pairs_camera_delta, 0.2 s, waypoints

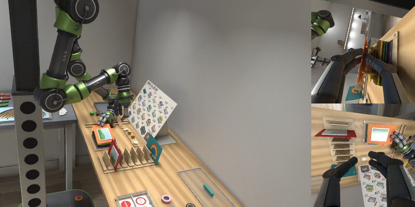R -176 63 1324, -21 78 59, -49 -60 63, 25, tips 0 -22 146, 12 20 147, -12 21 147. L -325 132 1548, -21 36 -91, -21 89 40, 0, tips 0 8 144, 12 -7 146, -12 -6 146. Base. Camera 1629, 12 -91 -39

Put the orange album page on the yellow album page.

R: position x=+0 y=+0 z=+0 grip=+1 thumb thumb_x=+0 thumb_y=+0 thumb_z=+0 index index_x=+0 index_y=+0 index_z=+0 middle middle_x=+0 middle_y=+0 middle_z=+0 | L: position x=-1 y=+5 z=+2 rotation rx=+5.8 ry=+1.5 rz=-0.5 grip=+1 thumb thumb_x=+0 thumb_y=-7 thumb_z=-3 index index_x=+0 index_y=+8 index_z=-3 middle middle_x=+0 middle_y=+7 middle_z=-3 | base forward=+0 left=+0 turn_left=+0.0
